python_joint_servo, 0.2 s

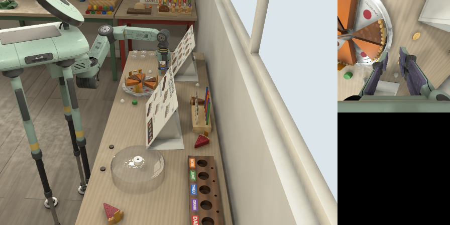R joints -56 112 84 100 67 92 -122, 717 23 117, 0 0 -100, 97 -23 0, 26. Torso joints 601. Base. Camera -129 -1572 1045, 40 72 -57, 88 -48 2
arm.servo_j([-0.976, 1.948, 1.460, 1.740, 1.177, 1.608, -2.132])
arm.gripper.move(0.026)
torso.move(0.601)
base.move(0.000, 0.000, 0.000)

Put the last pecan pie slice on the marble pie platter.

arm.servo_j([-0.823, 1.955, 1.484, 1.675, 1.176, 1.610, -2.119])
